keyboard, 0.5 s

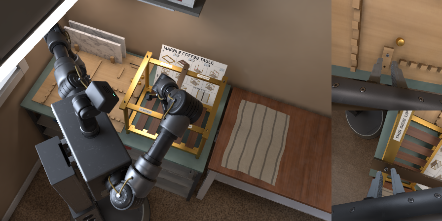R 77 1437 799, 0 100 0, -22 1 97, 20. L -380 1756 1041, 0 100 0, 94 0 -35, 21. Base. Camera 1849, 5 87 49, 100 -5 0

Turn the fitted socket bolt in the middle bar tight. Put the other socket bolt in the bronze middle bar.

R> d1 w1 L> d2 f1
